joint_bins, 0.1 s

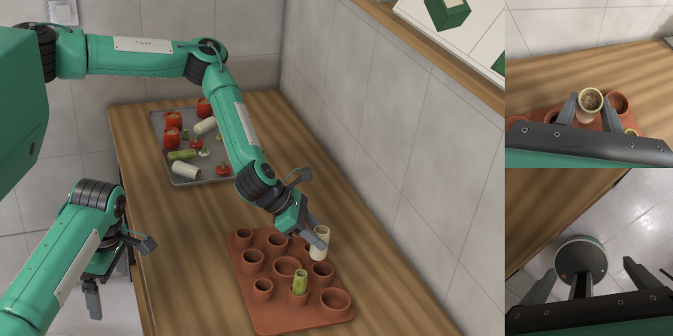R joints 71 45 -80 134 -102 97 -93, 396 -151 1040, 0 0 -100, 0 -100 0, 110. L joints 82 32 -105 89 -152 56 88, 771 156 983, 77 2 -64, 3 -100 0, 37. Torso joints 742. Base. Camera 767 -844 1854, -13 81 -57, 98 19 5

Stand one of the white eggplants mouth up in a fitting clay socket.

128 128 128 128 128 128 128 255 125 125 128 123 124 126 130 73 128 128 128 128
